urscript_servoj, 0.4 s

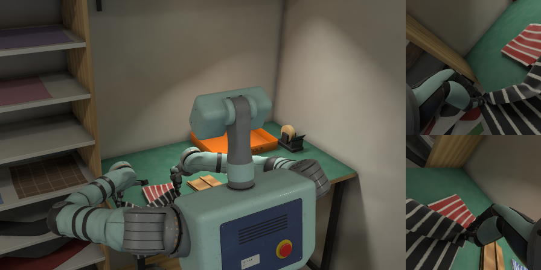R joints 66 37 -55 88 53 -86 88, 629 -102 67, 9 0 -100, 100 -1 9, 0, tips 11 27 104, 17 37 104, 4 39 104. L joints 71 44 -62 89 57 -79 88, 634 126 72, 8 0 -100, -100 1 -8, 0, tips 12 -28 104, 17 -39 104, 3 -43 103. Torso joints 197. Base. Camera -703 543 1013, 78 -44 -44, -48 -88 2
servoj([1.1526, 0.6421, -0.9603, 1.5417, 0.9279, -1.4982, 1.5395]) # right
rq_move(255) # right
set_thumb([0.011, 0.027, 0.104]) # right
set_index([0.017, 0.037, 0.104]) # right
set_middle([0.004, 0.039, 0.104]) # right
servoj([1.2314, 0.7598, -1.0900, 1.5585, 0.9912, -1.3716, 1.5419]) # left
rq_move(254) # left
set_thumb([0.012, -0.028, 0.104]) # left
set_index([0.017, -0.039, 0.104]) # left
set_middle([0.003, -0.043, 0.103]) # left
set_torso([0.197])
set_base([0.000, 0.000, 0.0000])

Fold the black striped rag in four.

servoj([1.1875, 0.6311, -0.9473, 1.4867, 0.9519, -1.4834, 1.4964]) # right
set_thumb([0.014, 0.044, 0.098]) # right
set_index([0.016, 0.028, 0.100]) # right
set_middle([0.004, 0.036, 0.102]) # right
servoj([1.2597, 0.7473, -1.0800, 1.5137, 1.0179, -1.3657, 1.5060]) # left
rq_move(255) # left
set_thumb([0.014, -0.042, 0.099]) # left
set_index([0.016, -0.028, 0.099]) # left
set_middle([0.004, -0.043, 0.102]) # left
set_base([0.000, 0.000, 0.0001])
